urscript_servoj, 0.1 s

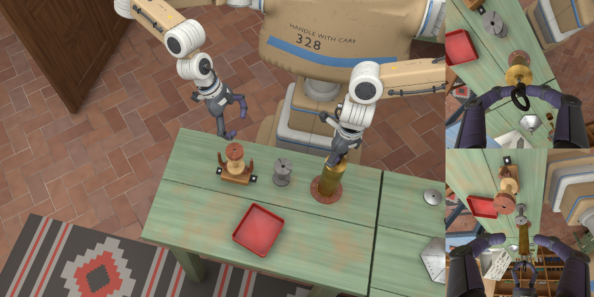R joints 119 56 -107 125 -57 20 -3, 347 -199 251, 8 47 -88, -99 17 0, 43, tips 0 -30 130, 0 29 131. L joints 118 4 -107 97 -72 25 154, 363 80 223, -1 0 -100, -88 48 1, 12, tips 0 16 129, 0 -12 130. Torso joints 527. Base. Camera 936 -16 1292, -43 -18 -88, -27 96 -6
servoj([2.0819, 0.9715, -1.8689, 2.1879, -0.9868, 0.3548, -0.0515]) # right
rq_move(168) # right
set_thumb([0.000, -0.030, 0.130]) # right
set_index([0.000, 0.029, 0.131]) # right
servoj([2.0638, 0.0711, -1.8674, 1.6902, -1.2528, 0.4450, 2.6937]) # left
rq_move(231) # left
set_thumb([0.000, 0.016, 0.129]) # left
set_index([0.000, -0.012, 0.130]) # left
set_torso([0.527])
set_base([0.000, 0.000, 0.0000])

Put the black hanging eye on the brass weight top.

set_index([0.000, 0.030, 0.131]) # right
servoj([2.0618, 0.0649, -1.8642, 1.6869, -1.2567, 0.4433, 2.7121]) # left
rq_move(255) # left
set_thumb([0.000, 0.001, 0.119]) # left
set_index([0.000, 0.012, 0.113]) # left
set_base([0.000, 0.000, -0.0001])
